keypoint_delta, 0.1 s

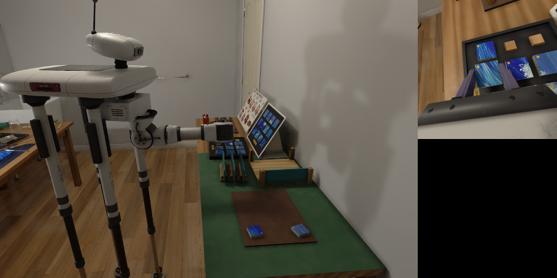R 55 661 1608, -1 70 71, 100 0 1, 49. Base. Camera 725, -1 38 93, 100 2 0

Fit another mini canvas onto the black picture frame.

R502508502511500500491500500 B500500500
